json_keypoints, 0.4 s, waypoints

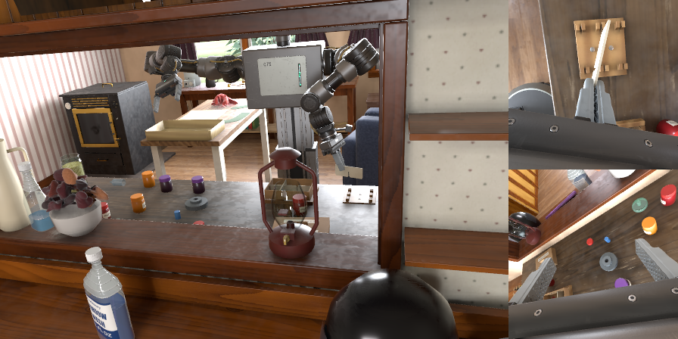R 446 -428 390, 80 14 -58, -12 -91 -39, 110. L 460 267 113, 14 36 -92, 93 -37 0, 2. Camera 2031 355 753, -89 -25 -37, -23 97 -10
{"right": {"points": [349.9, -445.4, 460.2, 453.8, -368.8, 415.9, 438.2, -487.3, 364.9]}, "left": {"points": [442.3, 223.3, 223.5, 469.8, 262.9, 113.1, 449.4, 271.0, 113.1]}}

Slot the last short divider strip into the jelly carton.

{"right": {"points": [350.0, -444.7, 460.7, 453.9, -368.0, 416.3, 438.3, -486.6, 365.4]}, "left": {"points": [428.7, 173.4, 220.3, 469.9, 196.7, 109.6, 456.5, 211.6, 109.5]}}
